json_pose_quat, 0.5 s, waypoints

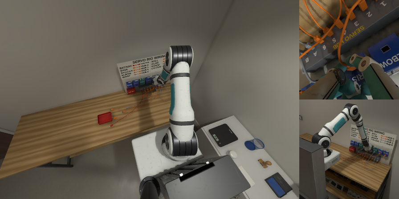R 715 -148 161, 65 0 -76, 76 0 65, 36, tips 0 28 100, 7 -6 147, 16 20 108, -15 18 106, -10 -6 148. Camera 8 163 950, 53 -18 -82, -33 -95 0
{"arm": {"position": [0.715, -0.148, 0.161], "rotation": [0.246, 0.664, 0.663, 0.244], "gripper": 0.036, "thumb": [0.000, 0.028, 0.100], "index": [0.007, -0.006, 0.147], "middle": [0.016, 0.020, 0.108], "ring": [-0.015, 0.018, 0.106], "little": [-0.010, -0.006, 0.148]}}

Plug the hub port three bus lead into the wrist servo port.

{"arm": {"position": [0.725, -0.148, 0.164], "rotation": [0.249, 0.662, 0.663, 0.247], "index": [0.007, 0.005, 0.144], "middle": [0.016, 0.022, 0.108], "ring": [-0.016, 0.019, 0.107], "little": [-0.002, 0.006, 0.142]}}
